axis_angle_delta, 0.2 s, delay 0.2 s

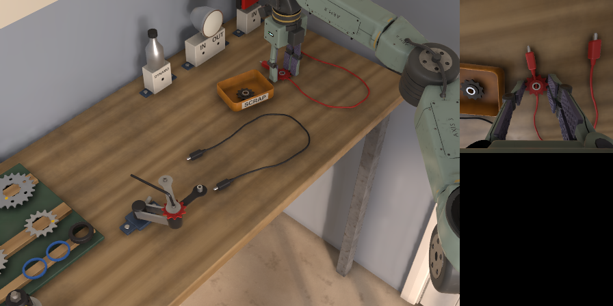R 694 -473 18, 0 0 -100, -50 -87 0, 42. Camera 360 633 940, 27 -63 -72, -92 -39 0

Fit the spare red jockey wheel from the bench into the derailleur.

position: 0.0 0.0 2.0; gripper: 3.2
